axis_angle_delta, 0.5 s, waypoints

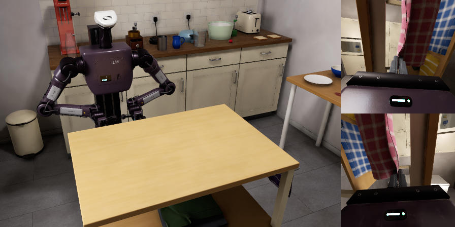R 376 -93 702, 99 9 -14, 14 0 99, 3. L 376 103 701, 99 -9 -14, -14 0 -99, 3. Base. Camera 1813 -313 1597, -82 34 -47, 38 92 0

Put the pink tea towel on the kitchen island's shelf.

right position: 0.0 0.0 -12.4; rotation: -0.79 0.61 0.09 0.1; gripper: 0.2
left position: -0.1 0.0 -12.3; rotation: -0.92 0.20 0.35 0.1; gripper: 0.0
base: 0.0 0.0 0.0
